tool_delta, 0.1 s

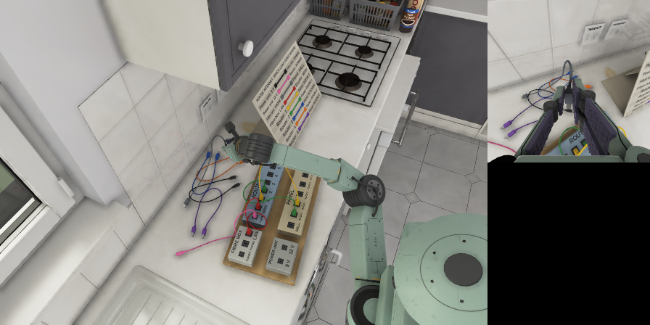R -103 907 775, -41 68 61, 78 -9 62, 12. Base. Camera 1197, -5 79 61, 100 6 0

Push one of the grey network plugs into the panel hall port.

R531499456503518480488 B500500500
